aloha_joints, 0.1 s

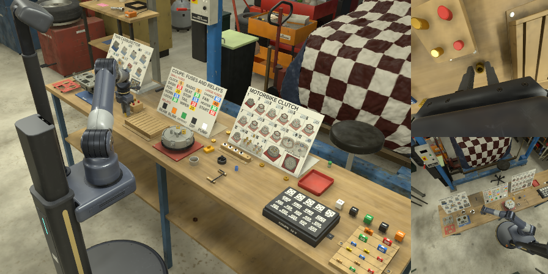R joints -45 64 50 0 66 45, 491 433 25, 0 1 -100, 0 -100 -1, 28. Torso joints 528. Base. Camera -565 -1216 1099, 60 58 -55, 70 -72 0
[-0.785, 1.112, 0.873, 0.007, 1.154, 0.785, 0.25, 0.528, 0.000, 0.000, 0.000]

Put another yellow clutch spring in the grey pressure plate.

[-0.785, 1.115, 0.878, 0.007, 1.145, 0.784, 0.25, 0.528, 0.000, 0.000, 0.000]
